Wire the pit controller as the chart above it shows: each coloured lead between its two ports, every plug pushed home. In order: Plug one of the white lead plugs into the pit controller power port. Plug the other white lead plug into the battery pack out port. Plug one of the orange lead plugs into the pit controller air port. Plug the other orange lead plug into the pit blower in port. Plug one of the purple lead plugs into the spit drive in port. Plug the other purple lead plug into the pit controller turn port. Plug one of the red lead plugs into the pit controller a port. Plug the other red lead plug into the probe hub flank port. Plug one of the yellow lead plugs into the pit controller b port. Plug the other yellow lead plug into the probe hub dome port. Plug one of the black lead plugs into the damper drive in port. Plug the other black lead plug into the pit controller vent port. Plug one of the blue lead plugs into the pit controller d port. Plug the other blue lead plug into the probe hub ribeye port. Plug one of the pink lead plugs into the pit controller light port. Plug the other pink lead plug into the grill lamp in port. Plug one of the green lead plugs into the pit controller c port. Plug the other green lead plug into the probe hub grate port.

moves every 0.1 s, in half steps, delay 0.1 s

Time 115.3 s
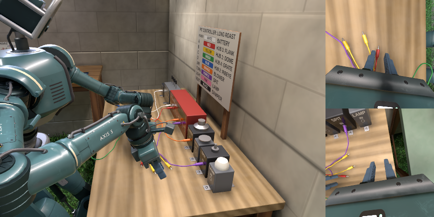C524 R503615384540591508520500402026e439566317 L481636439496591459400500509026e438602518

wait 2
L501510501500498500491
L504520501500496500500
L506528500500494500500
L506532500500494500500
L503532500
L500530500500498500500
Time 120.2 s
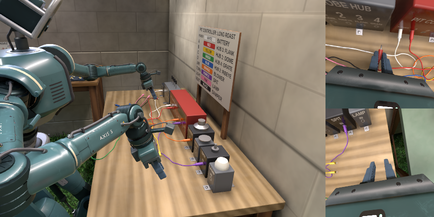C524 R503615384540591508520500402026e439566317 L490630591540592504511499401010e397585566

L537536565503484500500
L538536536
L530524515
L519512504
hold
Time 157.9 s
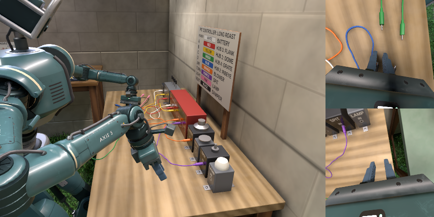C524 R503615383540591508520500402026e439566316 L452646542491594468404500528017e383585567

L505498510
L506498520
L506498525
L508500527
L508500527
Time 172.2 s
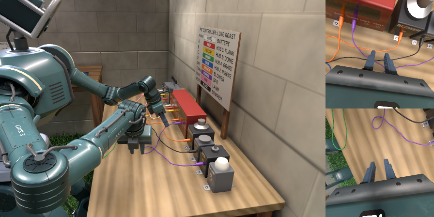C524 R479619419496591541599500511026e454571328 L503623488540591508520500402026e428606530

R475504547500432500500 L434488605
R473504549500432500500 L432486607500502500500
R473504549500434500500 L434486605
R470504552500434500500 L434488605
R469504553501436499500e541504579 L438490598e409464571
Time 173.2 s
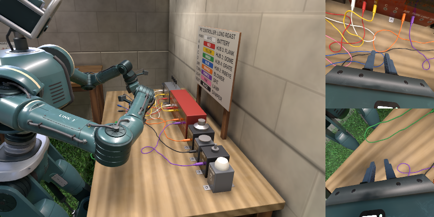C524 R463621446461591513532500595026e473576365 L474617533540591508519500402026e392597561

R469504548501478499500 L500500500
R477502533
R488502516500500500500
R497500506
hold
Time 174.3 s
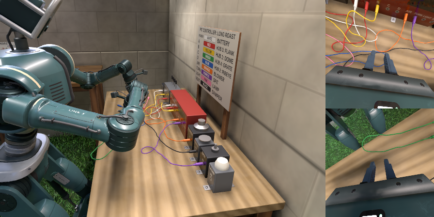C524 R456622459460591506514500599026e475577381 L474617536540591508519500402026e390596563

B501513500
B501517500
B501520500
B500522500
B501524500
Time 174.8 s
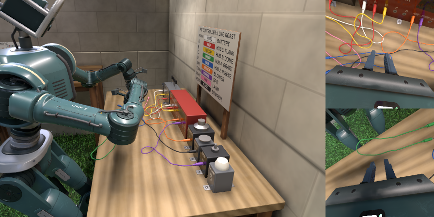C524 R455622467460591506514500599026e474577388 L473617544540591508519500402026e390596570

B501527500
B501529500
B501531500
B501533500
B501535500
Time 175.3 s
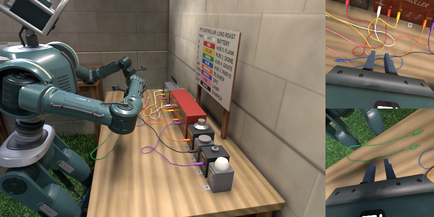C524 R452622482460591506514500599026e471577403 L470617559540591508519500402026e387596584

B501536500
B501537500
B501538500
B501540500
B501540500
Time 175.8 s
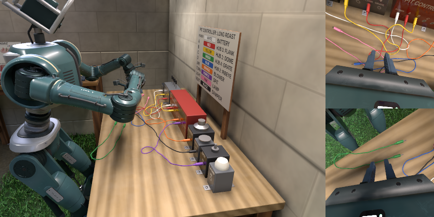C524 R449622502460591506514500599026e468577422 L467617578540591508519500402026e384596604

B501540500
B502540500
B502540500
B501539500
B501539500
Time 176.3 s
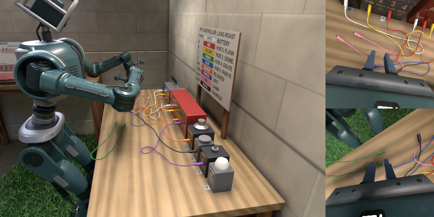C524 R446622523460591506514500599026e465577443 L464617600540591508519500402026e381596625

B501538500
B501536500
B501535500
B501533500
B501532500
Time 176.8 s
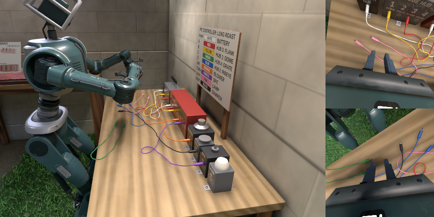C524 R443622543460591506514500599026e462577463 L461617619540591508519500402026e378596645

B501530500
B501527500
B501524500
B501522500
B501520500
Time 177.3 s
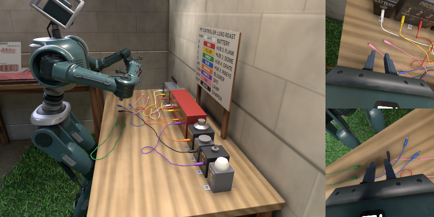C524 R440622557460591506514500599026e460577478 L458617634540591508519500402026e375596660

B500517500
B500514500
B500511500
B500508500
B500505500
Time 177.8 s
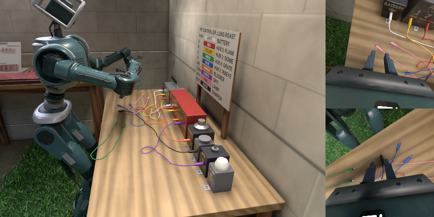C524 R439622565460591506514500599026e458577487 L457617642540591508519500402026e374596669

hold
hold
R500502500
R497512497
R496528496
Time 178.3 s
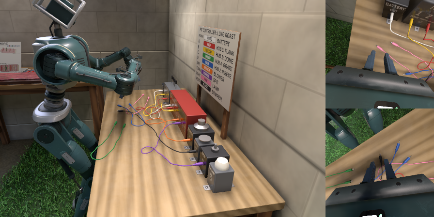C524 R439623566460591506514500599026e458578488 L457617643540591508519500402026e374596670

R494548492
R493560487
R493552490
R496534493
R498516496
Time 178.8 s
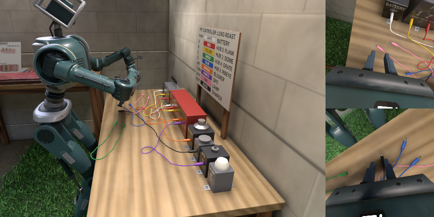C524 R437635564459591506514500599026e456583486 L457617642540591508519500402026e374596670

hold
hold
R499500501
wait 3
R499500504500500494500
R496498510500502489500
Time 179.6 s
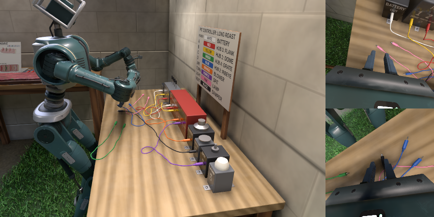C524 R437636564461592506514500599026e456584486 L457617643540591508519500402026e374596670

R493498513498504487500
R495500511498504487500
R497508506
R499518501
R500528500
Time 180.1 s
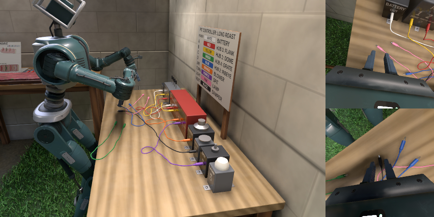C524 R436637566469595505516500599026e456584488 L457617643540591508519500402026e374596670

R500532500
R500532500
R500530500
R500522500
R500512500
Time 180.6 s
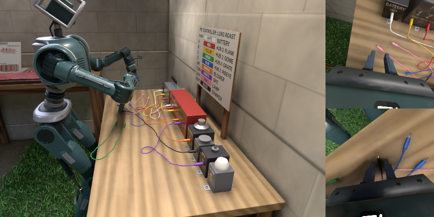C524 R436645566469595505516500599026e455587488 L457617643540591508519500402026e374596670

R500506500
hold
hold
R500500500500500500474
hold
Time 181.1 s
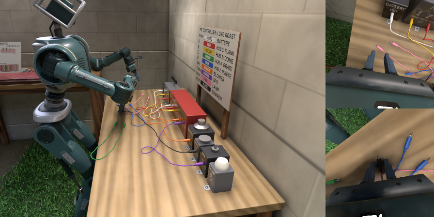C524 R436646566469595505516500599026e454588488 L457617643540591508519500402026e374596670

hold
hold
hold
hold
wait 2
R500482500e506486500
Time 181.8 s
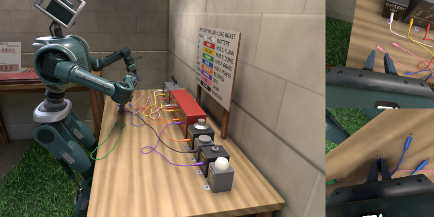C524 R436646566469595505516500599011e454588488 L457617643540591508519500402026e374596670

R501462499500502500500e510476498
R504436493500514500500
R510422487499528501500
R529438467499540501500
R549468448500546503500
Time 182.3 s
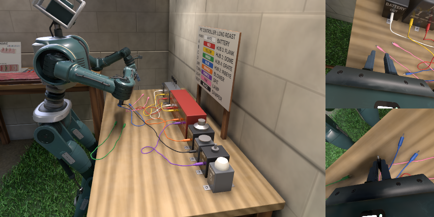C524 R438632564470595510530500595011e456582485 L457617643540591508519500402026e374596670

R559490437502550504500
R560498433500552503500
R558500436500554500500
R558500439500554500500
R555502439501556501500e468486426
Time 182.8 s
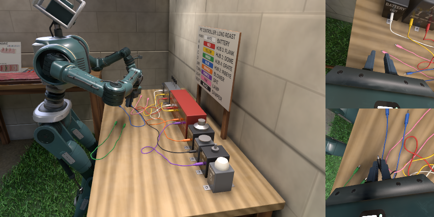C524 R453629547476594524571500571011e452580462 L457617643540591508519500402026e374596670

R555502439501558501500
R555500442501558501500
R554500443501560501500
R551502443500560500500
R551500443500560500500
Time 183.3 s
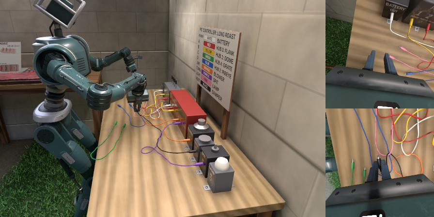C524 R468630529493593535598500518010e440576442 L457617643540591508519500402026e374596670

R552500445503562500500
R552500445503562500500
R552500445501562499500
R554500446501562499500
R554502446501562499500
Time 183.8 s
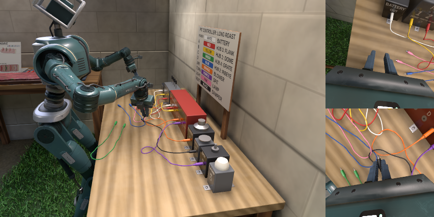C524 R481629516513593535594500467011e433575434 L457617643540591508519500402026e374596670

R556502443501562499500e485486483
R559500443501562499500
R561498444501560499500
R562500443501558499500
R566502439501556499500
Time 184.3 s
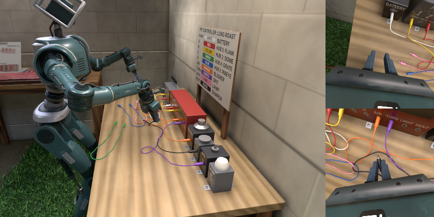C524 R496630500531592524561500421011e430572431 L457617643540591508519500402026e374596670

R570502437500554497500
R572504441500550497500
R572520455499540499500
R567536473499530499500
R551536490499516499500
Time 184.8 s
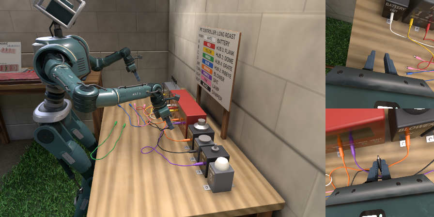C524 R515633486539592509522500402011e433574434 L457617643540591508519500402026e374596670

R533526500
R517514502
hold
hold
hold
hold
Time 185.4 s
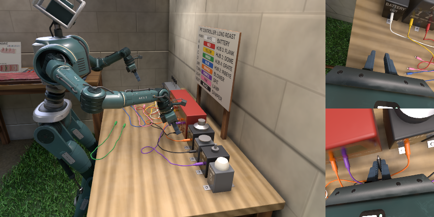C524 R521637485540591506517499402011e438577439 L457617643540591508519500402026e374596670

hold
hold
hold
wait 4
R502498507
R502498513
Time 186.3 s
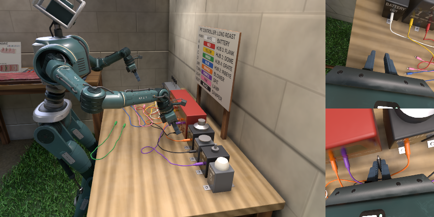C524 R521637485540591506517499402011e438577439 L457617643540591508519500402026e374596670

R502498516
R500500514501500501500
R502500510
hold
hold
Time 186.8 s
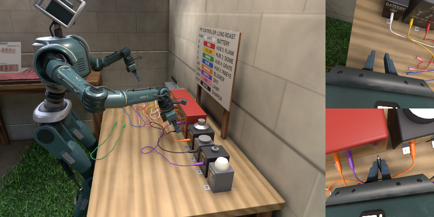C524 R521637488540592507517500402011e439578441 L457617643540591508519500402026e374596670

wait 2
R503500500
R507500501
R514500502
R516500504
R517500505
R519500504
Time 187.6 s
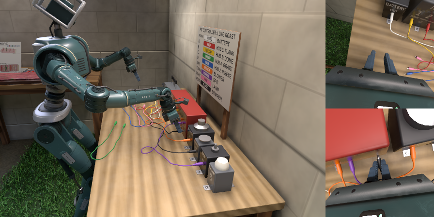C524 R524637489539592507517500401011e441578443 L457617643540591508519500402026e374596670

R521500504
R526502505
hold
R514500502
R507500501e497494494
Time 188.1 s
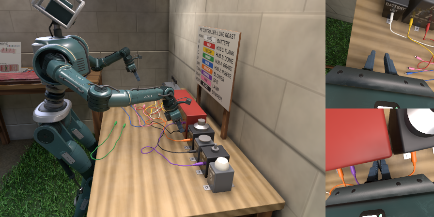C524 R526637489538592507517500402011e442578446 L457617642540591508519500402026e374596670

R497500500e493492487
R497500500501500496500
R497500500
hold
hold
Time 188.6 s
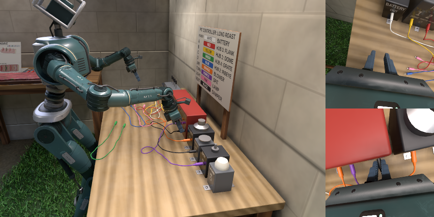C524 R526637489540591507517500401011e442577444 L457617643540591508519500402026e374596670

R501500501
R501500501500500500515
R503500500
R503500500
hold
R497498500500500500491
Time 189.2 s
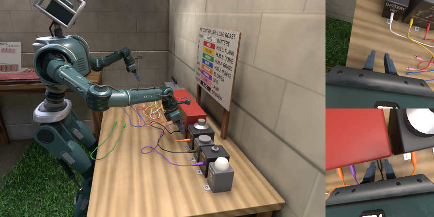C524 R526637489540591507517500401026e442578444 L457617643540591508519500402026e374596670

R487484499
R476470499499502501500
R451462511499508507500
R426464529499516516500
R411480545498524523500
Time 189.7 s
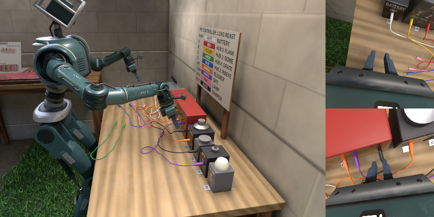C524 R518631491537593505513500401017e440575441 L457617642540591508519500402026e374596670

R404498555498528526500
R400508562499530527500
R400512560501530528500e515508522
R405522557502524524500e512510519
R417532548500518517500
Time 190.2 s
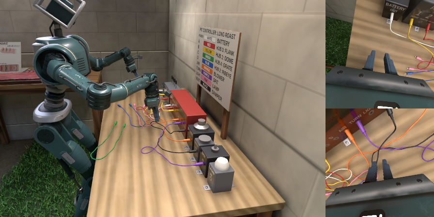C524 R493631506516599498488500401017e442576444 L457617643540591508519500402026e374596670

R437534534500510511500
R462526519
R483514509
R494504503
hold
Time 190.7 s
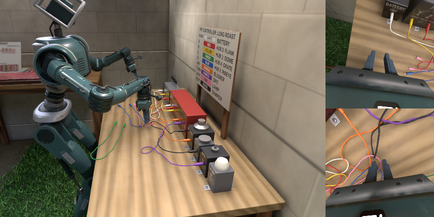C524 R481637513510600498482500402017e443580447 L457617643540591508519500402026e374596670

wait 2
R501510499
R501522499
R499536499
R499544499
R500538500501500499500
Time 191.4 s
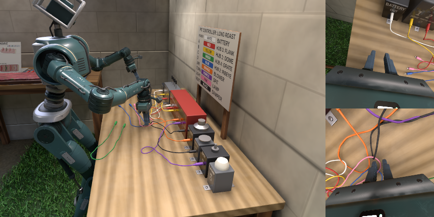C524 R482641512509600498482500402017e442582447 L457617643540591508519500402026e374596670

R500524500
R500510500
hold
R500502500500500500483
hold
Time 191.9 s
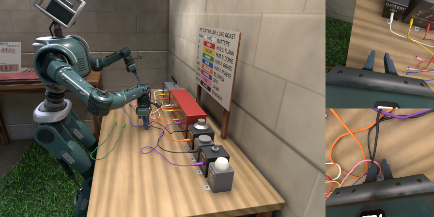C524 R482647512510599498482500402017e441584447 L457617643540591508519500402026e374596670

hold
hold
hold
hold
hold
hold
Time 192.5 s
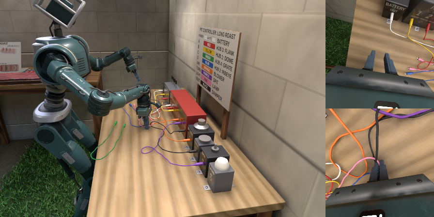C524 R481647512510599498482500402003e441584447 L457617643540591508519500402026e374596670

R500490494
R500476483500502500500
R497464456500508500500
R495464432500514500500
R495476412500518500500
R494492404499520501500
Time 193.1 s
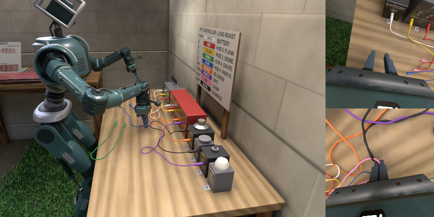C524 R481640501510599498475501403003e435579437 L457617643540591508519500402026e374596670

R494500398499522501500
R493500400500524500500e445466448
R494500401500524500500
R494500401500526500500
R494502401500526500500
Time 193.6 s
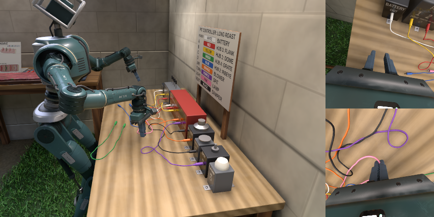C524 R479639474509599496455500411003e420571424 L457617643540591508519500402026e374596670

R494502401499526501500
R496500403499526501500
R496500403500526500500
R494500401499524499500
R494500401499522499500
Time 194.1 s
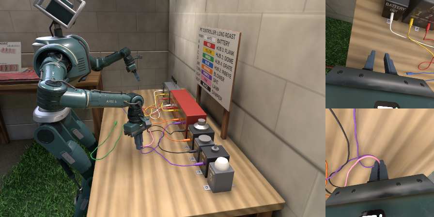C524 R477640451507600494436500423003e410565418 L457617643540591508519500402026e374596670

R496502400500522500500
R494508401500520500500
R493518408500516500500
R496526419500514500500
R497524442
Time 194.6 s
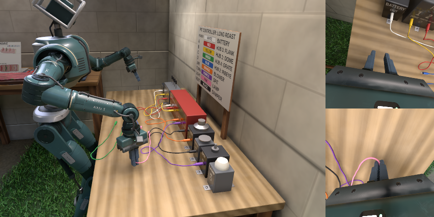C524 R475641425506600493423500436003e403560416 L457617643540591508519500402026e374596670

R498516465500502500514
R498506484
R500502494
hold
hold
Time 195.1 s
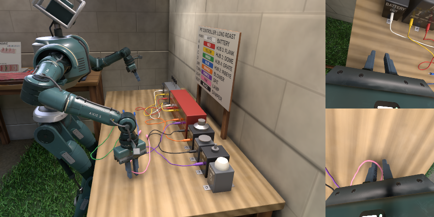C524 R474645416506600493421500439017e402560416 L457617643540591508519500402026e374596670

hold
hold
hold
hold
hold
R500482503500500500509
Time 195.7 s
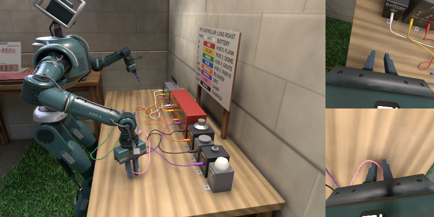C524 R474645416506600493421500439017e402560416 L457617643540591508519500402026e374596670

R500462503499498499500
R499434501499488499500
R496418510499476499500
R493432540497464497500
R487462573496458496500
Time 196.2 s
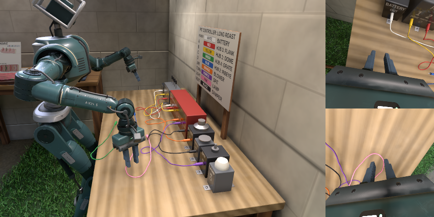C524 R474629420509599492432500427026e397555414 L457617642540591508519500402026e374596670

R484486590496454496500
R483498594497454497500
R484502595498452496500
R484504592500450494500
R484504590500448494500
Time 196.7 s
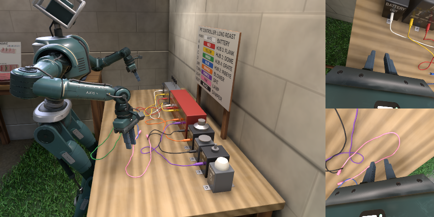C524 R470628442516599494465500406026e396554414 L457617643540591508519500402026e374596670

R486502588500448494500
R488502588500446494500
R487502587501446493500
R487502587501446493500
R488500585503444494500
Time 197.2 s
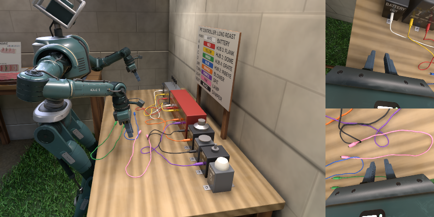C524 R467628466522597503514500401026e400557415 L457617643540591508519500402026e374596670

R491500585503444494500
R491502585503444494500
R490502587505444494500e540526516
R490502587505446494500e544524520
R493500587505446494500e549526524
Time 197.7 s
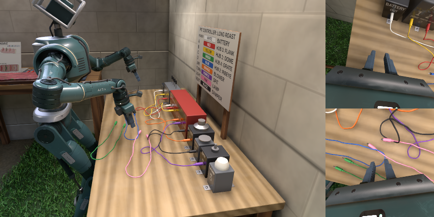C524 R464629491522596519566500425026e411565419 L457617643540591508519500402026e374596670

R491502588506446497500e553530528
R493502589506446497500
R493502589506448497500
R493500592506450497500
R491500594507450498500
